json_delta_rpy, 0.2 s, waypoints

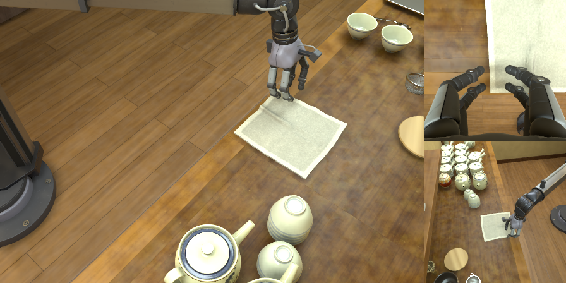R 284 1129 38, 17 18 -97, 73 -68 0, 36, tips 18 -26 147, 18 26 147, -18 26 147, -18 -26 147. Camera 1017 854 791, -61 6 -79, 9 100 1

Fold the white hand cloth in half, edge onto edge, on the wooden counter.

{"arm": {"position": {"x": 0.0, "y": 0.7, "z": -18.0}, "thumb": {"thumb_x": 0.0, "thumb_y": -0.1, "thumb_z": 0.0}, "index": {"index_x": 0.0, "index_y": 0.3, "index_z": 0.1}, "middle": {"middle_x": 0.0, "middle_y": 0.5, "middle_z": 0.1}, "ring": {"ring_x": 0.0, "ring_y": 0.1, "ring_z": 0.1}}}
